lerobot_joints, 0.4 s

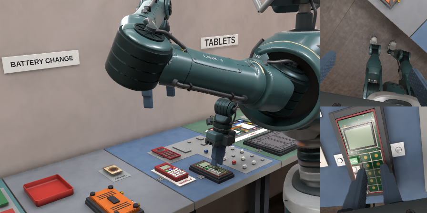R joints 63 62 -101 129 -128 66 -79, 315 -208 869, 11 9 -99, -43 -89 -13, 21. L joints 117 55 -86 123 118 -103 72, 327 202 1211, -1 -1 -100, 0 -100 1, 110. Torso joints 478. Base. Camera -45 920 1401, 45 -86 -26, -89 -45 -4
{"right_j1.pos": 63.0, "right_j2.pos": 61.9, "right_j3.pos": -100.6, "right_j4.pos": 128.8, "right_j5.pos": -127.8, "right_j6.pos": 65.8, "right_j7.pos": -78.9, "right_grip.pos": 19, "left_j1.pos": 117.2, "left_j2.pos": 55.4, "left_j3.pos": -85.9, "left_j4.pos": 123.3, "left_j5.pos": 118.4, "left_j6.pos": -102.8, "left_j7.pos": 71.7, "left_grip.pos": 100, "t1.pos": 478.0, "forward.pos": 0.0, "left.pos": 0.0, "turn_left.pos": 0.0}

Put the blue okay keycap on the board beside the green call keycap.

{"right_j1.pos": 67.1, "right_j2.pos": 68.0, "right_j3.pos": -98.5, "right_j4.pos": 116.0, "right_j5.pos": -113.1, "right_j6.pos": 63.6, "right_j7.pos": -100.4, "right_grip.pos": 19, "left_j1.pos": 117.2, "left_j2.pos": 55.4, "left_j3.pos": -85.9, "left_j4.pos": 123.3, "left_j5.pos": 118.4, "left_j6.pos": -102.8, "left_j7.pos": 71.7, "left_grip.pos": 100, "t1.pos": 478.0, "forward.pos": 0.0, "left.pos": 0.2, "turn_left.pos": 0.0}
